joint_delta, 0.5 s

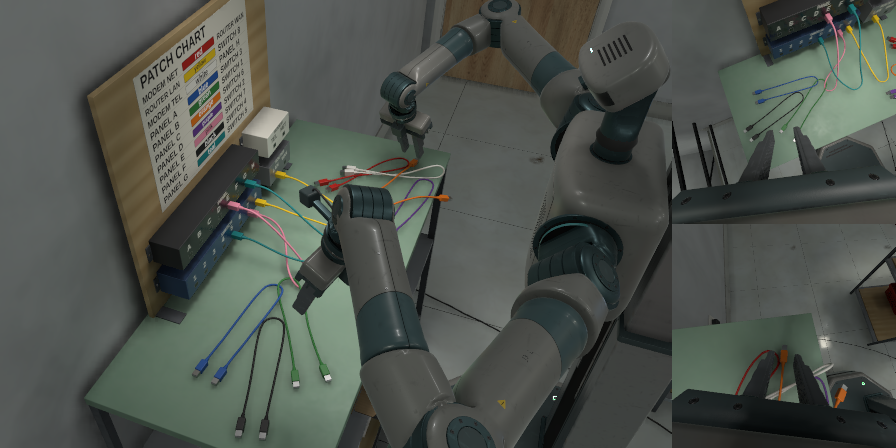R joints 101 59 -113 121 -97 100 -11, 471 -421 60, -12 -41 -91, -96 29 0, 35. L joints 129 73 -104 135 -82 83 -134, 473 336 259, 35 -10 -93, -26 -96 1, 36. Torso joints 632. Base. Camera 211 977 1054, 24 -70 -67, -94 -34 2

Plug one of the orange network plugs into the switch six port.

R486546486506454484449480 B500500500
